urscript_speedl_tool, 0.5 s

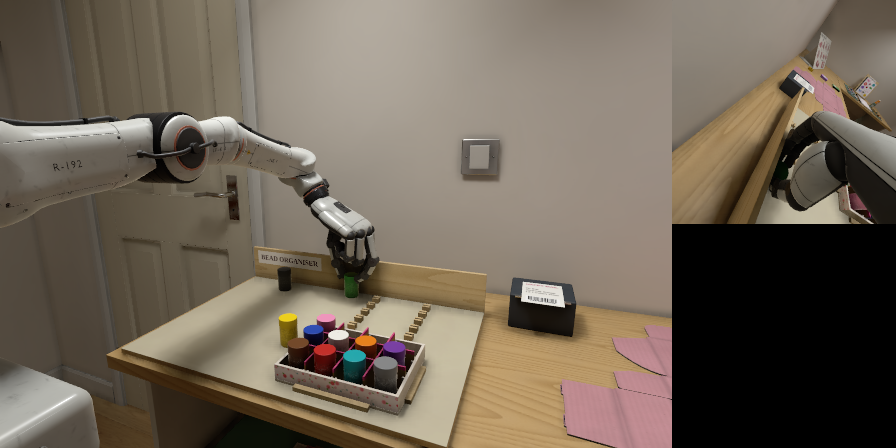R 31 337 947, -1 100 0, 90 1 -44, 27, tips 21 40 176, 33 88 178, 9 88 178, -14 57 93, -30 56 84. Base. Camera 410, -1 22 98, 100 2 0

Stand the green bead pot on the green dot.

speedl(in_tool([-0.003, 0.002, -0.024, 0.00, 0.00, 0.00]), a=5)
rq_move(236)
set_thumb([0.006, 0.034, -0.015])
set_index([-0.002, -0.021, -0.007])
set_middle([-0.001, -0.020, -0.008])
set_ring([0.000, 0.002, -0.010])
set_little([-0.001, 0.004, -0.011])
set_base([0.000, 0.000, 0.000])
